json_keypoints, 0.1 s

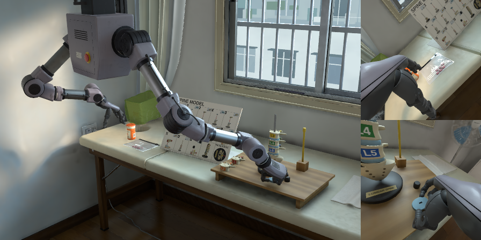R 446 -606 68, 21 31 -93, 78 -63 -3, 18, tips 16 23 109, 23 68 109, 5 44 65, -12 41 57, -27 38 52. L 200 305 145, 0 0 -100, -100 0 0, 96, tips 15 12 123, 26 -105 124, 5 -106 125, -16 -106 122, -40 -102 103. Base. Camera -850 -1684 866, 57 76 -30, 80 -61 -1
{"right": {"points": [420.6, -642.9, 179.3, 430.9, -594.2, 68.4, 460.5, -618.2, 67.2], "thumb": [15.9, 22.6, 108.6], "index": [22.8, 67.8, 109.5], "middle": [5.0, 43.6, 64.7], "ring": [-11.6, 41.4, 57.0], "little": [-27.3, 38.4, 52.3]}, "left": {"points": [200.2, 304.9, 264.8, 142.2, 305.0, 144.8, 258.2, 305.1, 144.9], "thumb": [15.0, 12.0, 123.1], "index": [25.9, -105.4, 124.4], "middle": [5.0, -106.2, 125.3], "ring": [-16.1, -106.3, 121.7], "little": [-39.7, -102.0, 103.2]}, "base": [0.0, 0.0, 0.000]}

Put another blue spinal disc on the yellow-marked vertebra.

{"right": {"points": [425.3, -637.8, 212.2, 436.8, -590.0, 101.4, 464.0, -612.1, 100.2], "thumb": [15.9, 24.6, 107.5], "index": [22.8, 64.8, 108.5], "middle": [5.0, 44.6, 65.7], "ring": [-11.6, 41.4, 58.0], "little": [-27.3, 39.4, 53.3]}, "left": {"points": [200.1, 304.6, 264.8, 142.1, 304.7, 144.7, 258.1, 304.8, 144.8]}}
